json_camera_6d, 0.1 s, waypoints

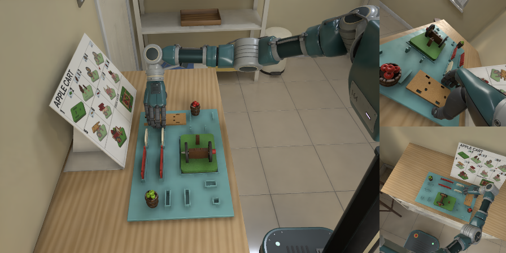R -99 -31 1121, 3 75 66, 3 66 -75, 68, tips 15 5 124, 21 88 125, 4 88 125, -12 89 122, -27 89 109. Base. Camera 750, -2 -74 -67
{"arm": {"position": [-0.099, -0.031, 1.121], "rotation": [0.999, -0.041, 0.009, 0.034, 0.661, -0.750], "gripper": 0.068, "thumb": [0.015, 0.005, 0.124], "index": [0.021, 0.088, 0.125], "middle": [0.004, 0.088, 0.125], "ring": [-0.012, 0.089, 0.122], "little": [-0.027, 0.089, 0.109]}, "base": [0.000, 0.000, 0.000]}

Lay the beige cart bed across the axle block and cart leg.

{"arm": {"position": [-0.100, -0.031, 1.121], "rotation": [0.999, -0.041, 0.007, 0.032, 0.660, -0.750], "gripper": 0.061, "thumb": [0.015, 0.011, 0.124], "index": [0.021, 0.083, 0.125], "middle": [0.004, 0.083, 0.125], "ring": [-0.012, 0.084, 0.122], "little": [-0.027, 0.086, 0.109]}, "base": [0.000, 0.000, 0.000]}
